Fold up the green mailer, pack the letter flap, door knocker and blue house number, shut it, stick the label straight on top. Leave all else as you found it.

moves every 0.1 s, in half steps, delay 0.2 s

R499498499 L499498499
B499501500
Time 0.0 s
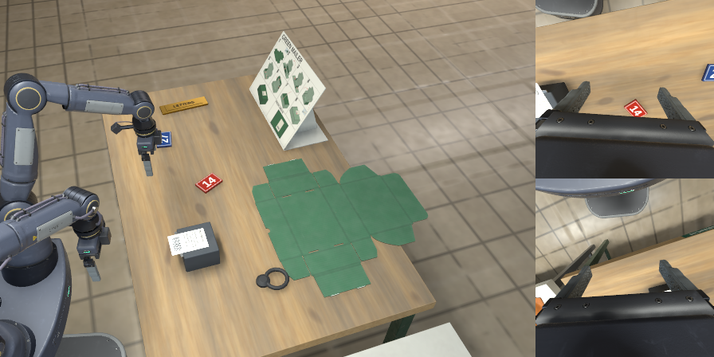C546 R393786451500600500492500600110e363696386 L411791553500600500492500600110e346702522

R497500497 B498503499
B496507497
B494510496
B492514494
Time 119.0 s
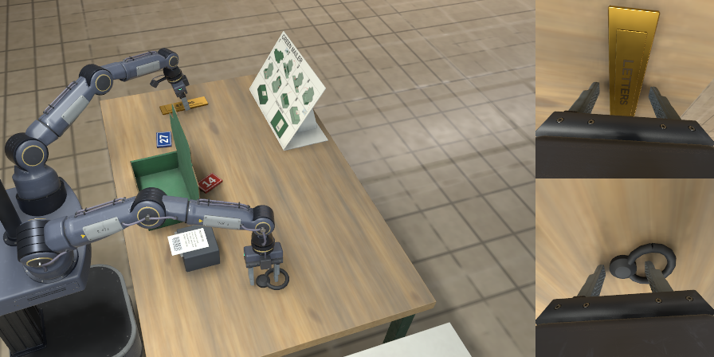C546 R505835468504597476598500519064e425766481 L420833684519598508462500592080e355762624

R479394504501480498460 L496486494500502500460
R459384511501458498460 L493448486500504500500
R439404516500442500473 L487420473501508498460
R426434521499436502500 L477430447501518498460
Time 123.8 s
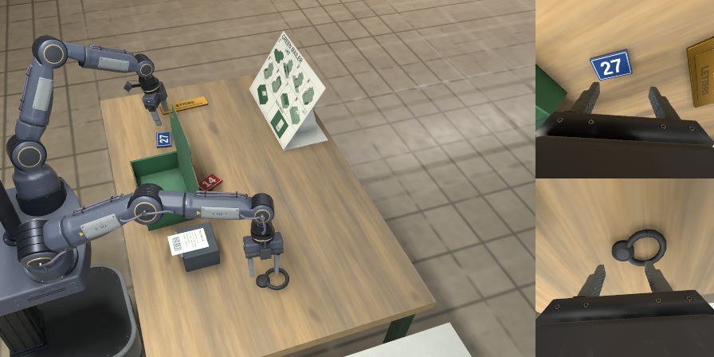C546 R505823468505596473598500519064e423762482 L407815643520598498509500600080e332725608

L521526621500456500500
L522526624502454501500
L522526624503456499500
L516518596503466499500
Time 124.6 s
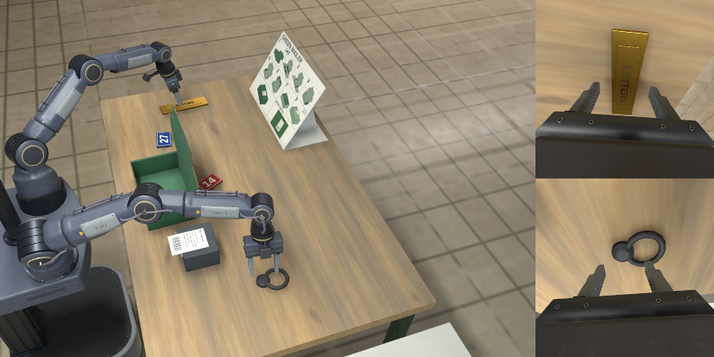C546 R505823468505596473598500520064e423762482 L414823682519598507462501592080e349750622

hold
hold
R496534498502500501500 L517534507
R496566498504500502500 L531566513
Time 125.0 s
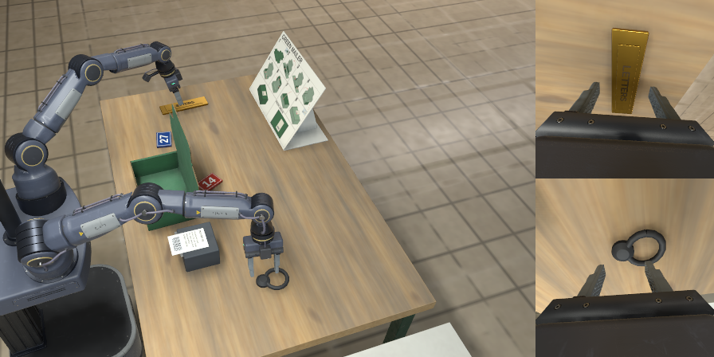C546 R505823468505596473598500519064e423762482 L414823682519598508462500592080e349750622

R498566499506500502500 L530568511
R499538502 L517538507
R496514498 L504512502
L500504500
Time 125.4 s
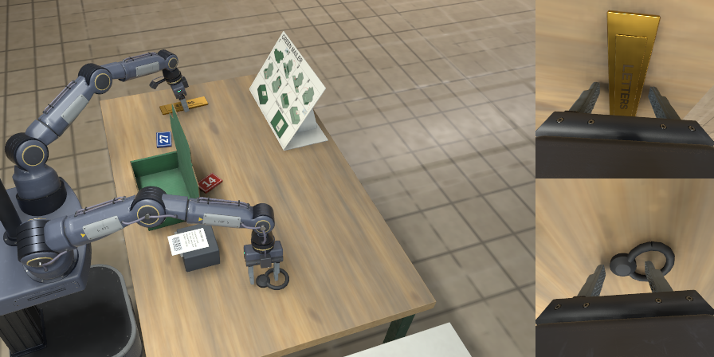C546 R505834468504597476598500519064e424765482 L419834684519598508462500592080e354761624

hold
R496502498500500500460 L499500497500500500460
R496502498500500500460 L499500497500500500460
R496502498500500500460 L499500497500500500460
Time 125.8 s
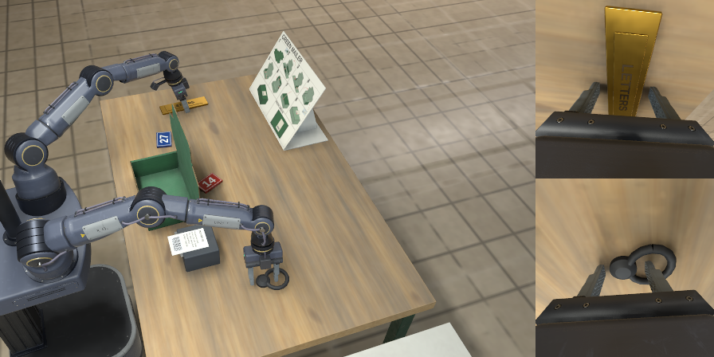C546 R505835468505597476598500520064e424765482 L420835685519598508462500592080e355762624

L499500497500500500460
L499500497500500500460
R499502497500500500460 L498500499500500500490
R501502498500500500490 L498500499500500500490
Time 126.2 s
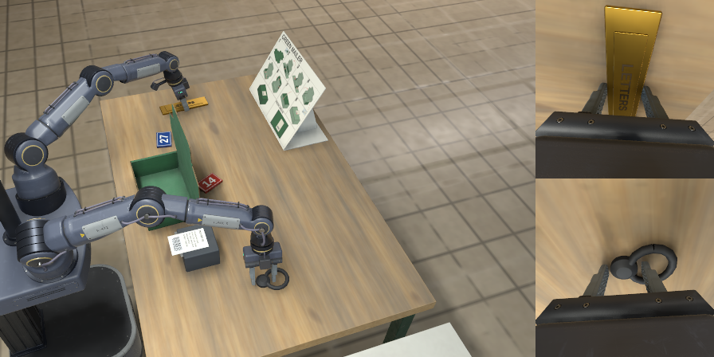C546 R504835468505597476598500520043e424765482 L420835684519598508462500592056e355762624

R501502498500500500490 L498500499500500500490
R499502497500500500490
hold
hold
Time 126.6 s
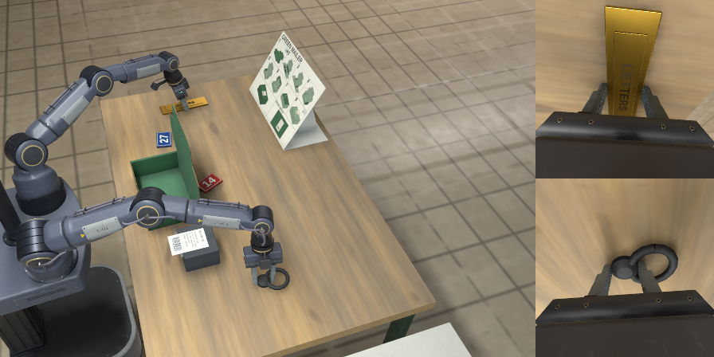C546 R505835468505597477598500520043e424765481 L420835684519598508462500592056e355762624

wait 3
R491450501500494500500 L494454489500504500500
R484402502500484500500 L487416473500510500500
R468376508501466498500 L476410444501518498500
R450398511501452498500 L462448419500526500500
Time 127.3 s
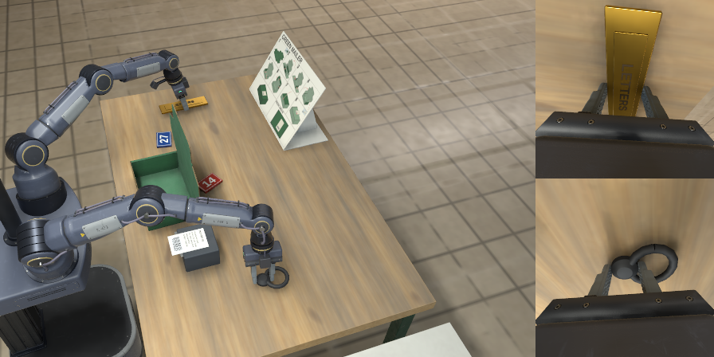C546 R504826469505597477597501525043e422759482 L419827682519598507465500594056e353756623

R436420519499442497500 L459470402500534500500
R416446523498436499500 L456472393500538500500
R399468529500430500500 L452474387500538500500
R385484532500428500500 L450472381498540499500
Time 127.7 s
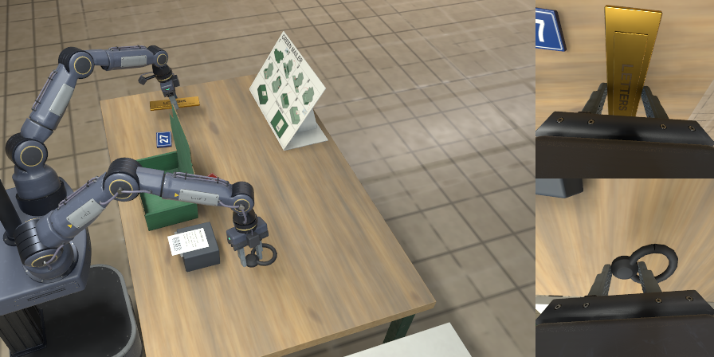C546 R491810472515597481579500561043e405733482 L411820664521598503487499599056e341735615

R375492534500424500500 L445472377497542501500
R370496536499422502500 L444470375499544502500
R370496536501422503500 L447472374499544502500
R370498536501424503500 L447472374500544500500
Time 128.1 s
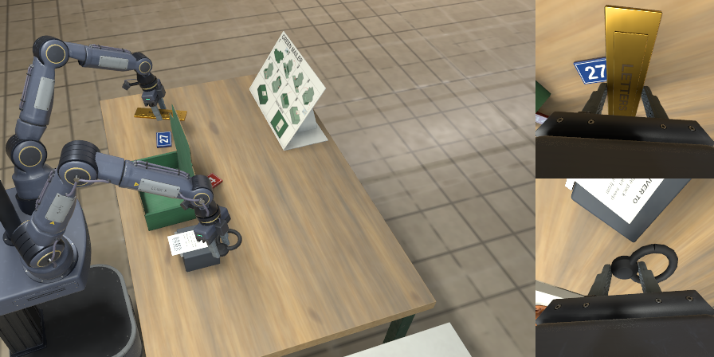C546 R466808479523597491536500593043e384715471 L400814639521598497516500599056e326722606

R370498536502424501500 L449472374500544500500
R370496536500424500500 L459474376499542502500
R382496533500430500500 L476480373497544501500
R432496517499462502500 L507490375497542501500
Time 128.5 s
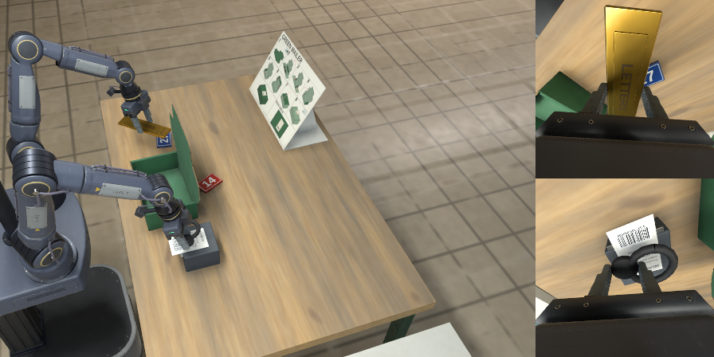C546 R439807487525597505481500598043e365710453 L390809612518598491546499589056e313714598

R476498505501488503500 L535498371499544502500
L546502374500542500500
L546502374498542499500
L544500375498542499500
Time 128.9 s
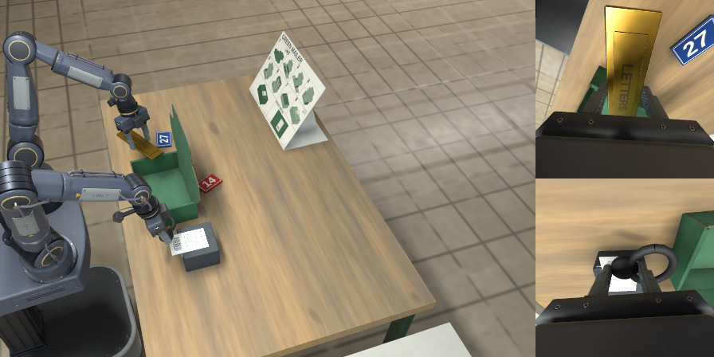C546 R431808490523597509464500593043e361710448 L395809586514598486571500570056e318714596

L545500373500544500500
L545502373500544500500
L539502391498536499500
L521500435499522497500
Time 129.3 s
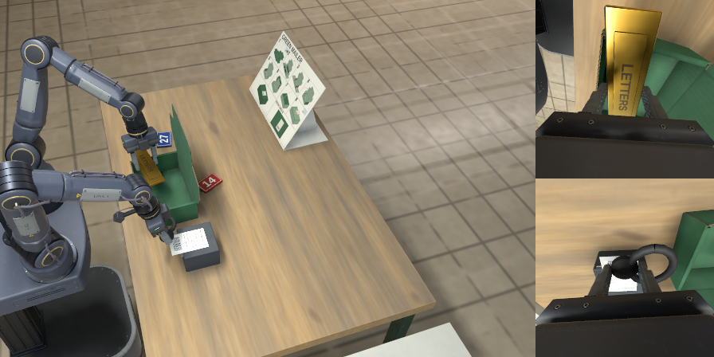C546 R431807489523597509464500593043e361710448 L405810560508598482590501544056e334717593

L505496478
hold
L498496504
hold
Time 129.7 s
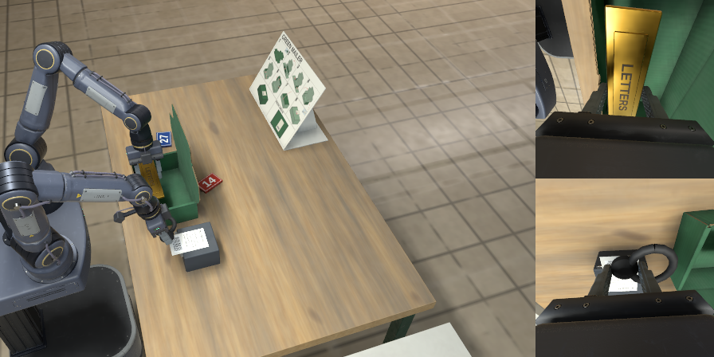C546 R431807489523597509464500593043e361710448 L408810551507598481594500535056e339718591

hold
L499498502
hold
L499496502
hold
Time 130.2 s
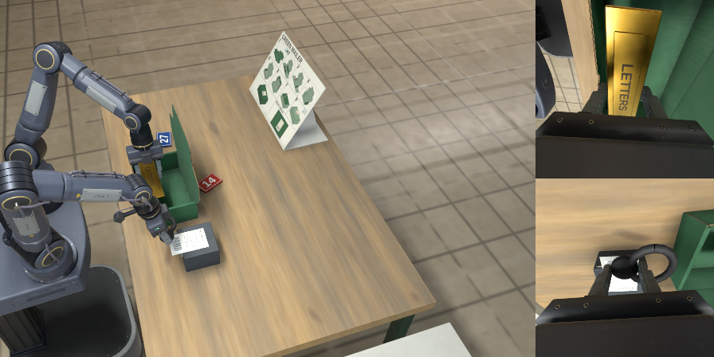C546 R431807489523597509464500593043e361710448 L408810552507598481594500535056e339718591

hold
L499540502
L504582502
L501608503
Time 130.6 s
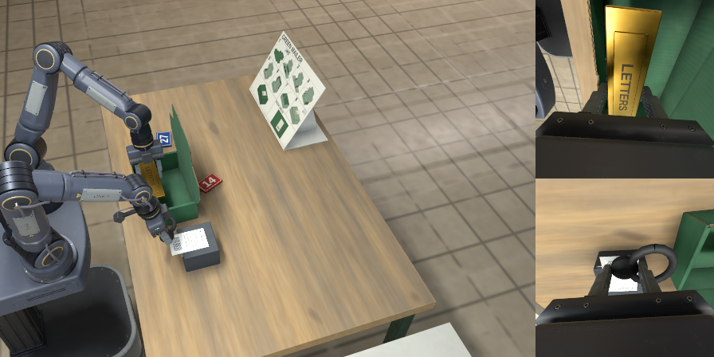C546 R431807489523597509464500593043e361710448 L408812552508598481594499535056e340719591

L499600502
L496566500500500500500
L496536500500500500510
L497512501
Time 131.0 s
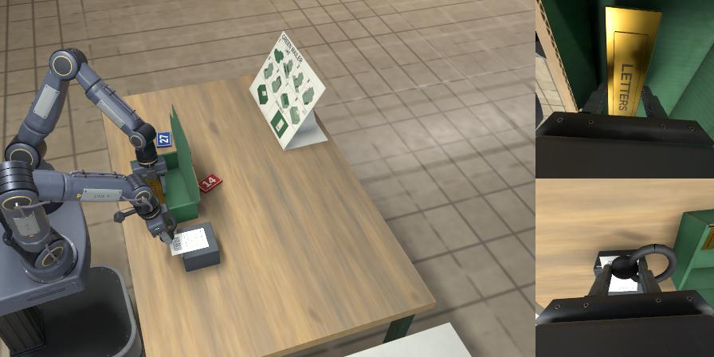C546 R431808489523597509464500593043e361710448 L409833552507598481594500535056e351725592

hold
hold
hold
hold
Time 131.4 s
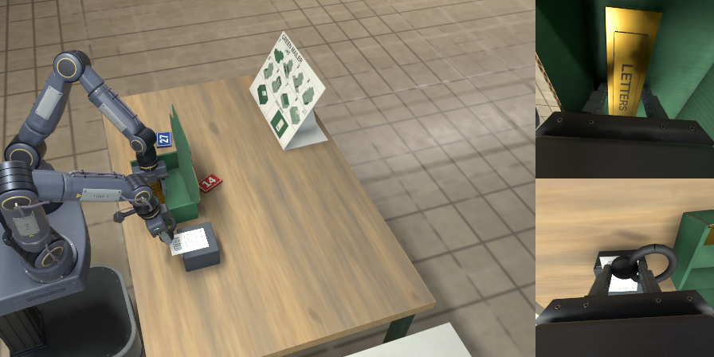C546 R431808489523597509464500593043e361710448 L409834552507598481594500535066e352726592

R499496508 L498492499
R497496549 L498448499
R496496592 L497398501500498500540
R494498617 L496378509500496500540
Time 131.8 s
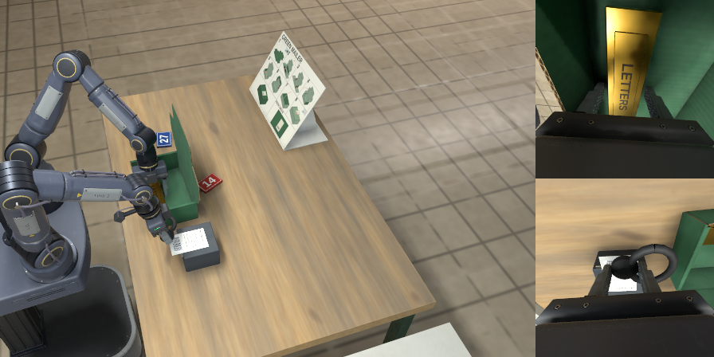C546 R431808493523597509465500593043e362710450 L409830552507598481594500535066e350725592

R496498622 L495386522500490500528
R495498620 L492426560500472500500
R496496618e522506587 L487466599499452502500
R495496620 L484494626501442503500
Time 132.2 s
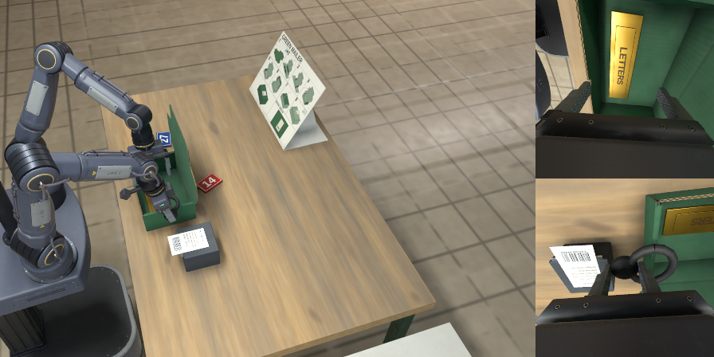C546 R431808517523597508464500593043e369709466 L408809558509598482590500544108e336718592

R497504611 L483498634501438503500
R501544574 L482500636501436503500
R507586529 L483498634502436501500
R510612502 L484500632502436501500
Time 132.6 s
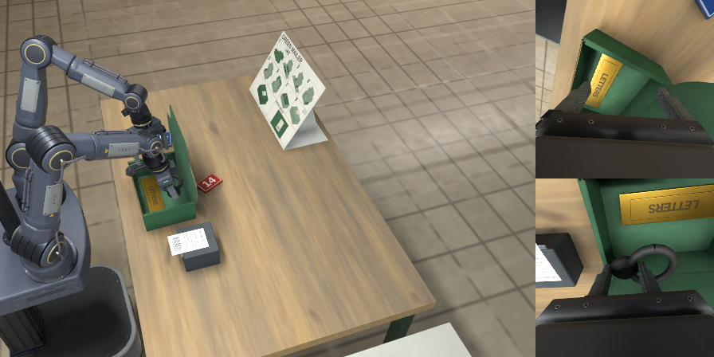C546 R430811539523597508464501593043e374712484 L405808584515598487563501578108e326716596

R510606498 L484502630502438501500
R505574498 L492522622501438503500
R503538499502500501510 L502538605501442503500
R501512498 L502530562502464501500
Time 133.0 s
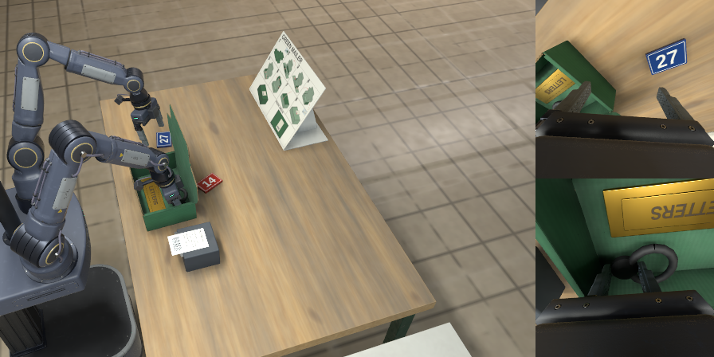C546 R432832540523597508464500593043e381719495 L403810612518598495522501598108e324717599

L501510522503486499500
hold
hold
hold
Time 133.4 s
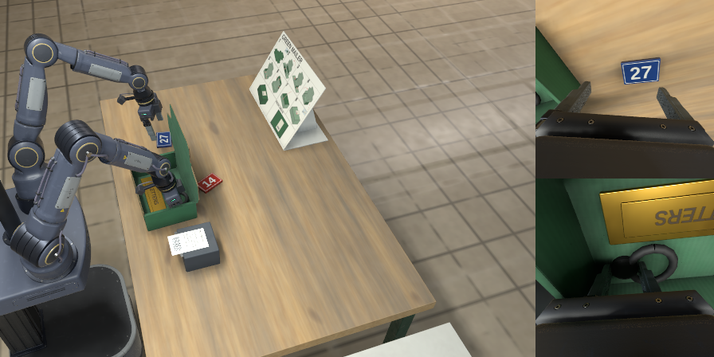C546 R433834540522597509464500593053e382720496 L403814620518598498505501600108e327718600

R497492497 L501504503502496501500
R493452495 L509534536501476503500
R492408494 L516562565499456502500
R490384494 L512550553500466500500
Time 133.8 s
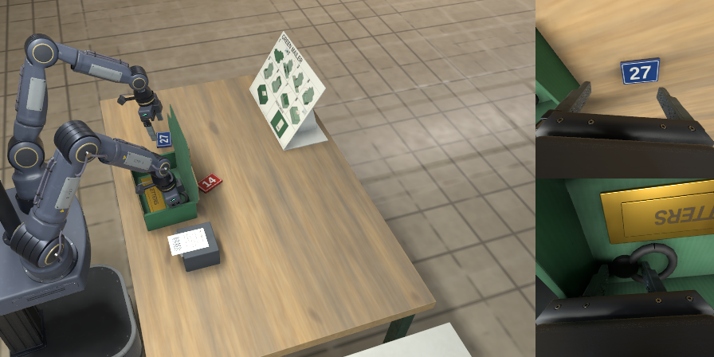C546 R432830539522597509465500593053e381718494 L404817623517598500498500600108e329719601

R489382491498494499473 L504520521
R489392480495474502500 L499498502503498499500
R495410470492452503500
R501422457490434504500
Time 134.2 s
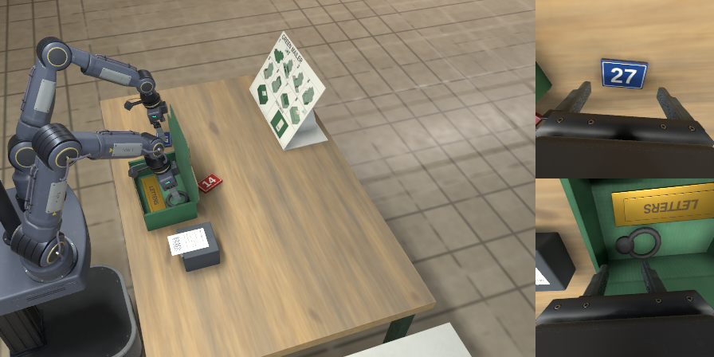C546 R430807538522597509457501590047e373711480 L406823630517599503483500599108e335723603

R502430453487422505500 L499498497500500500500
R509432454486416507500
R518434458484414506500
R533436464485414505500
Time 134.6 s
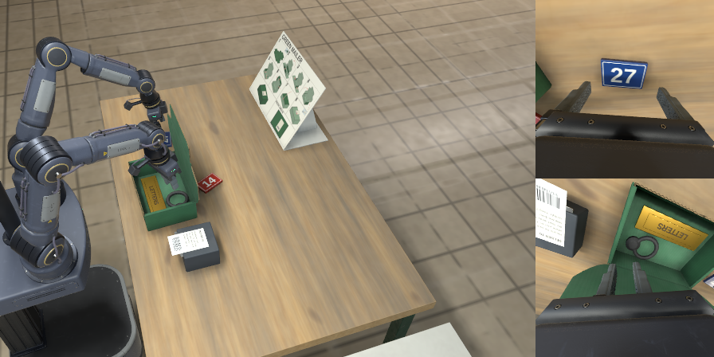C546 R431792529512599510418504556026e373711467 L406823630517599503483500599108e335723603

R543440470487412505500
R549440471486412507500
R555444473486416507500
R565468490490438504500
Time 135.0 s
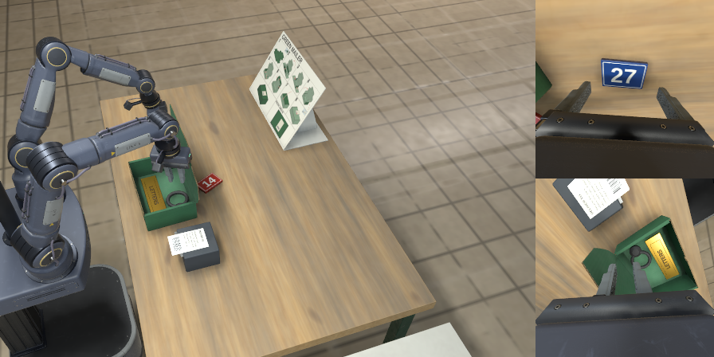C546 R439779522503600505400503497026e379713467 L406823630517599503483500599108e335723603

R572494504493458501500
R548506509496480500500
hold
hold
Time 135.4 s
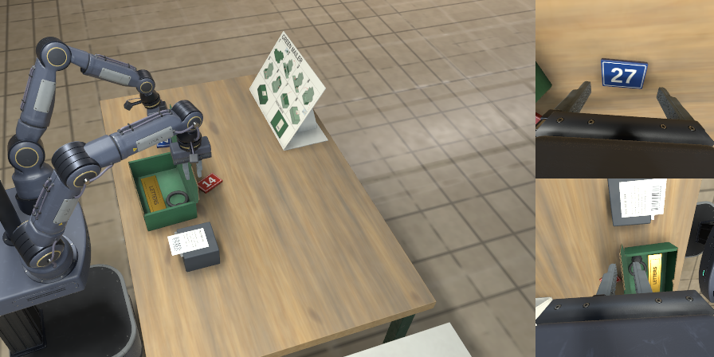C546 R452775522499600500407499464026e390719475 L406823630517599503483500599108e335723603

R499498497501500498500
hold
hold
hold
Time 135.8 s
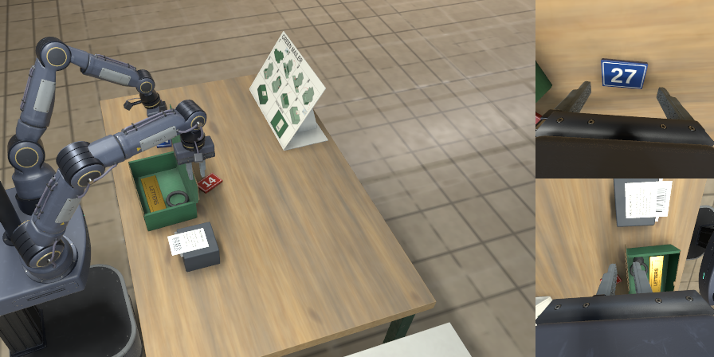C546 R452775522500600500407500464026e390719475 L406823630517599503483500599108e335723603

R496500498
L497498497
hold
hold
L499498497
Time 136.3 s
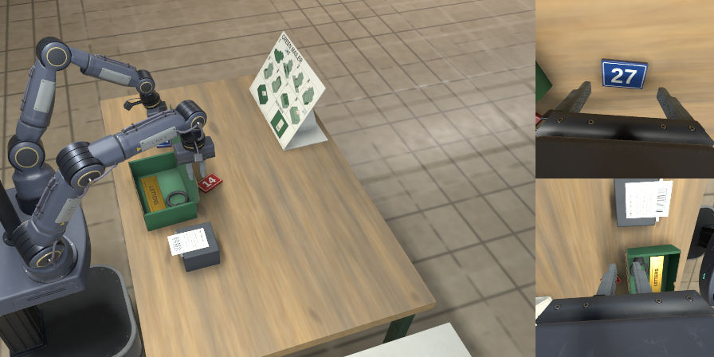C546 R452775522500600500407500464026e389719475 L406823630517599503483500599108e334722603

hold
hold
L499532497
L500564496
L500566496
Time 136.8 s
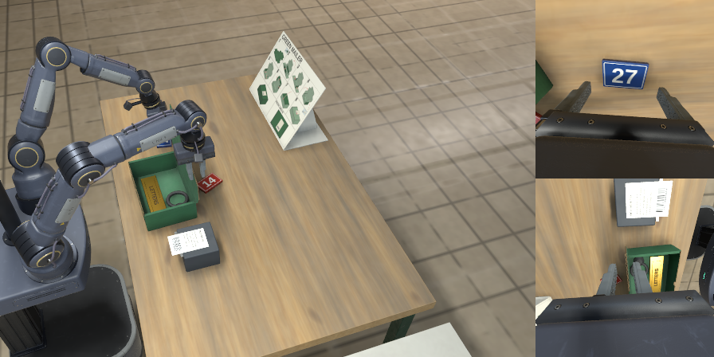C546 R452775522500600500407500464026e389719475 L406825629517598503483500599108e335723603

L499538497500500500460
L496516498500500500460
L498504499500500500460
hold
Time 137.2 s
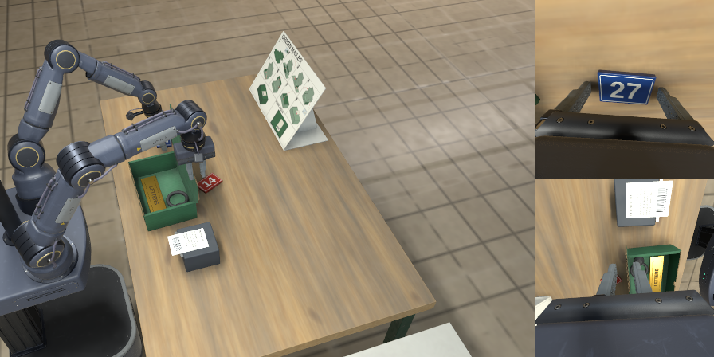C546 R452775522500600500407500464026e389719475 L406835629516599503483500599108e340727605

hold
L499498497501500498460
L499498497501500498490
L499498497500500500490
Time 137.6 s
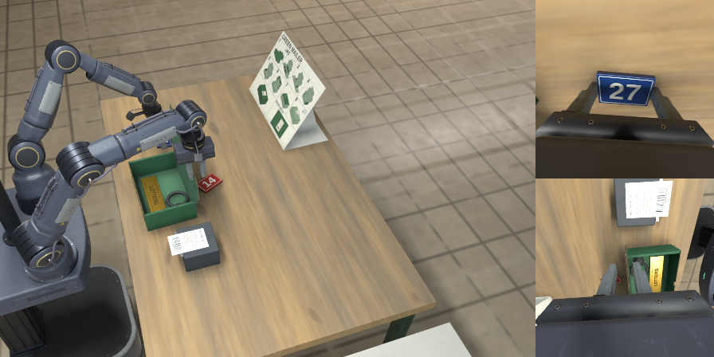C546 R452775522500600500407500464026e389719475 L406835629517599503483500599084e340727605

L499490497500500500490
L497450492500498500500
L490406483
L480390455500494500500
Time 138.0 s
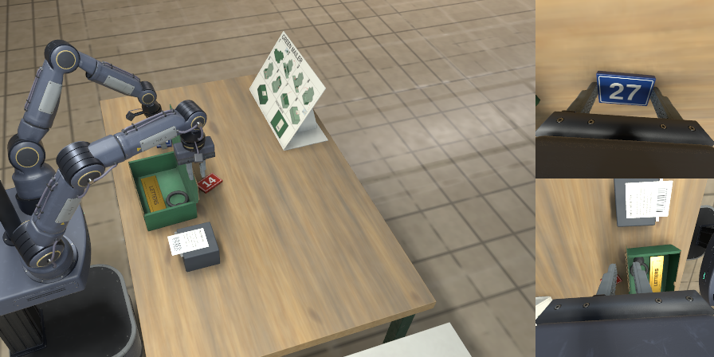C546 R452776522500600500407500464026e389719475 L406832628517599503482500598084e338725604

L472402427500492500500
L478424408500490500500
L492444401500490500500
L516468390499488502500
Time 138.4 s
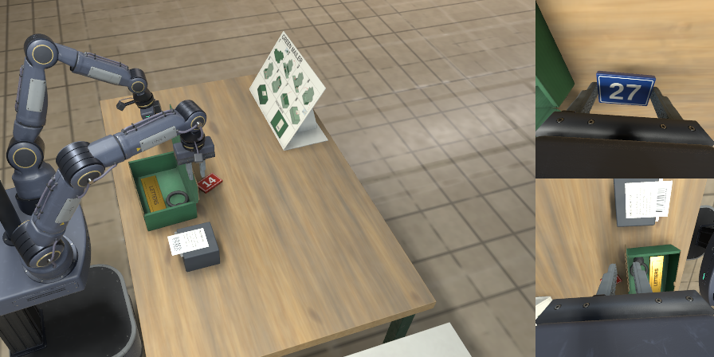C546 R452775522500600500407500464026e389719475 L401812616517598504477500597084e325715595

L536488383499488502500
L546500380500490500500
L547500379500490500500
L545498378498490499500
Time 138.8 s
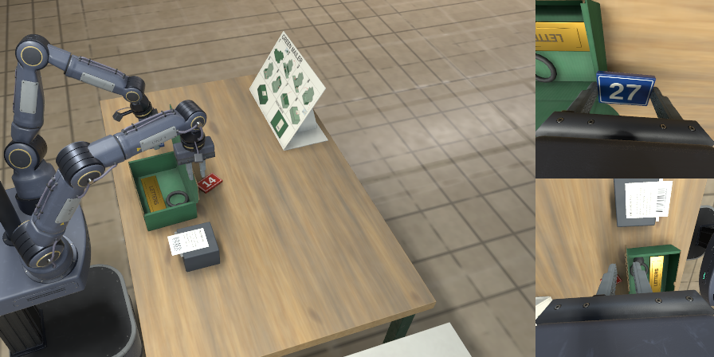C546 R452775522500600500407500464026e390719475 L408808593516599506469499595084e329713588

L544498386498490499500
R498498499 L526498428
hold
L499498497
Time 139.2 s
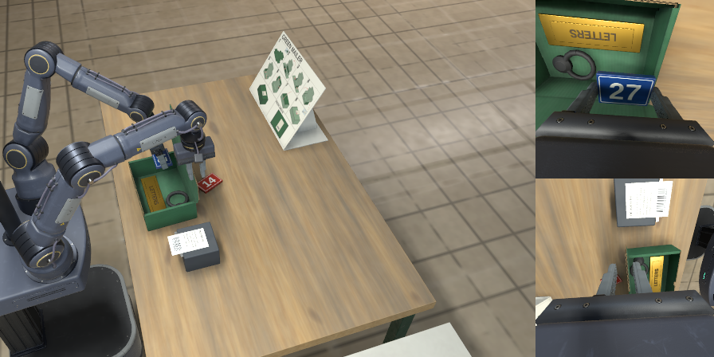C546 R453775522500600500407500464026e389719475 L416808571515599507463499593084e338714580

hold
L500506500
L503544503
L505588504
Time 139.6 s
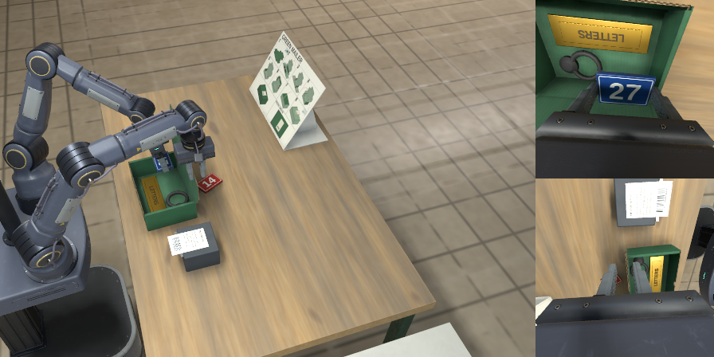C546 R452775522500600500407500464026e390719475 L416808570516599506463500593084e338714580

L507610505
L507608505
L506574502
L502540501501498498510
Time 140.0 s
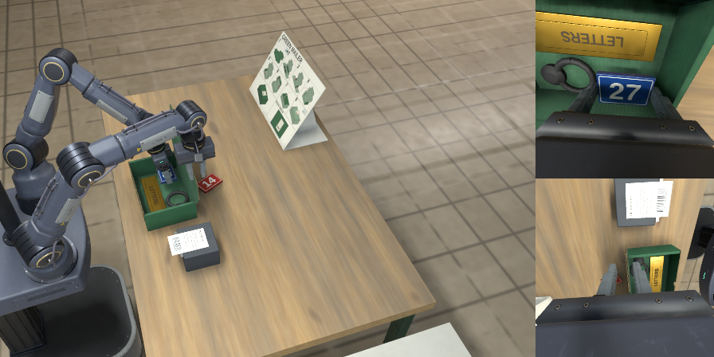C546 R453775522500600500407500464026e390719475 L418829571515599506463500593084e350720579

L499512502
hold
hold
L498490499
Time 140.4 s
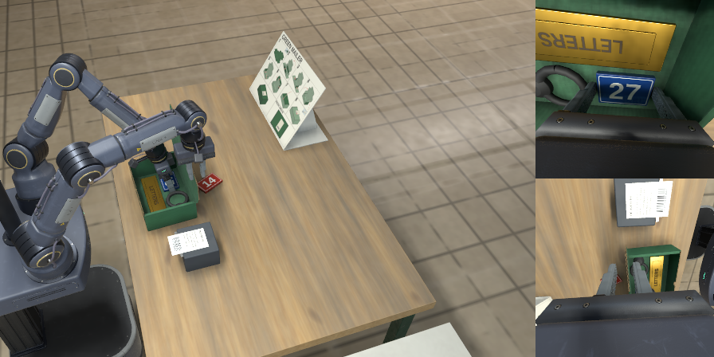C546 R452775522500600500407500464026e389719475 L418834572516598507463500593094e353722578

L494452498
L491406496
L487382495500502500500
L483384495499506502460
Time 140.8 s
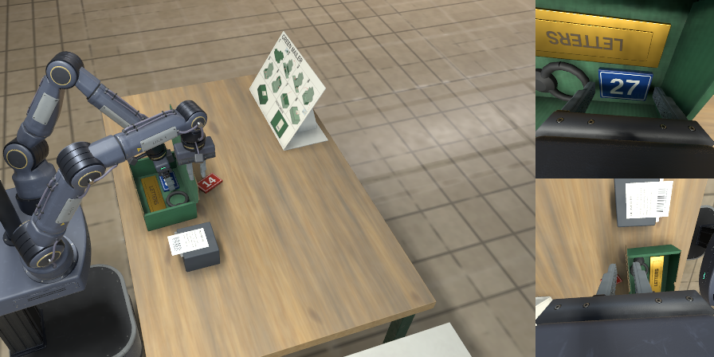C546 R453775522500600500407500464026e390719475 L418825571516598507463500593094e347719579

L470396505500524504460
L454406517502546505460
L436418527503568508460
L430426533504580510460
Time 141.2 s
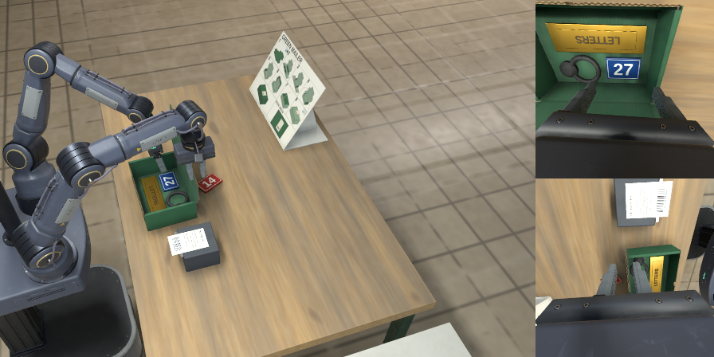C546 R452775522500600500407500464026e390719475 L412803572515599504479499598077e332713583

L441430542504586510463
L466434549504586510500
L502436562504588510500
L531442570504586510500
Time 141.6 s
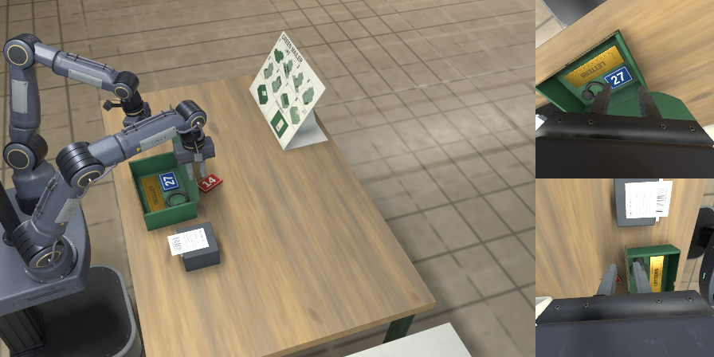C546 R452775522500600500407500464026e390719475 L401788581510599500537497593029e319711588

L547444574504586510500
L551448574505584509500
L562470565506564507500
L570494555504542506500
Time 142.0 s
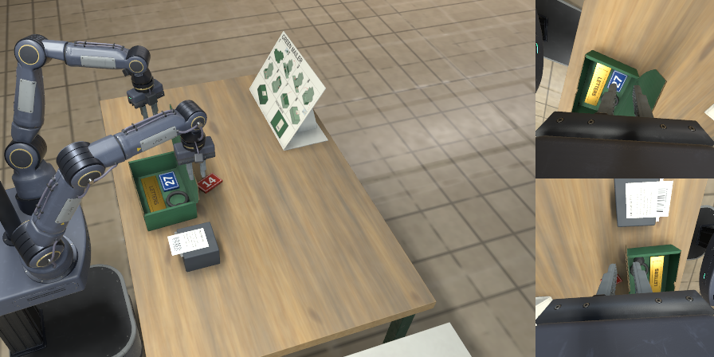C546 R453775522500600500407500464026e390719475 L409776596502600498584499554026e329715592

L550506532501520503500
L519504512
hold
hold
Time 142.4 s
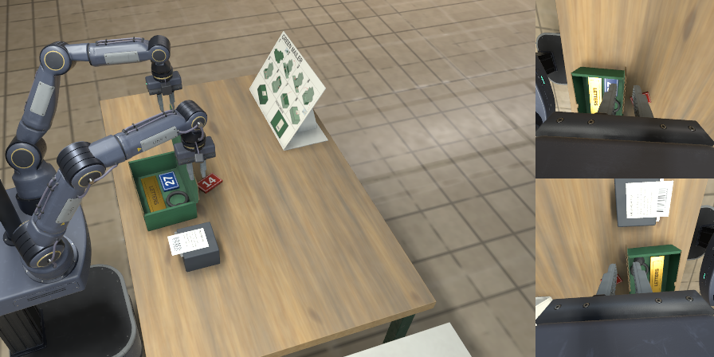C546 R453776522500600500407500464026e389719475 L419775603499600499593501537026e341721594

R496536498500498500500 L499538497
R492572499500498500488 L499574497502498501488
R492580499500498500500 L498582499
R496562498500498500474 L498562499500500500474
